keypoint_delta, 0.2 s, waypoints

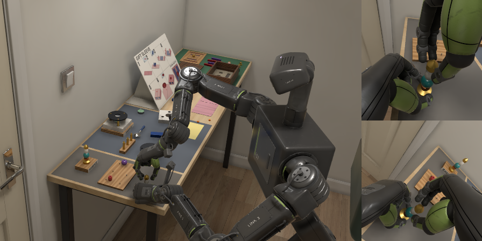R -45 1010 1350, 2 100 -2, -99 2 15, 25, tips 15 27 124, 24 67 126, 6 67 125, -10 40 64, -22 40 57. L -47 1081 1347, 5 70 71, 99 3 -10, 13, tips 17 -28 124, 15 -67 125, 6 -45 63, -10 -42 56, -22 -42 51. Base. Camera 1094, 4 49 87, 100 -8 0

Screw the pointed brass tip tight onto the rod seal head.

R500499502503501522498500479t500499500i500500500m500500500r500500502l500500501 L500501501488500500514501498t498490498i501511497m500501500r500500500l501500500 B500500500
